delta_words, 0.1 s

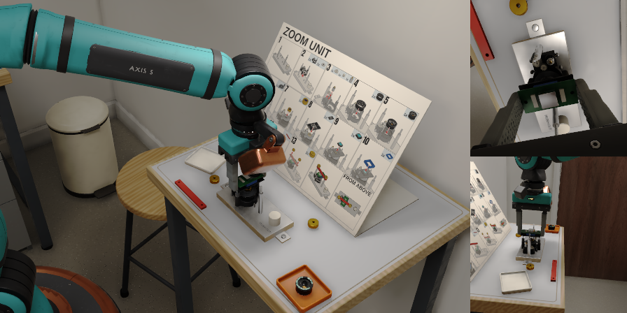R 20 737 867, 0 100 0, 81 0 58, 62. Camera 814, 0 62 79, 100 1 0

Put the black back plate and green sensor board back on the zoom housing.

R down 7 close 10
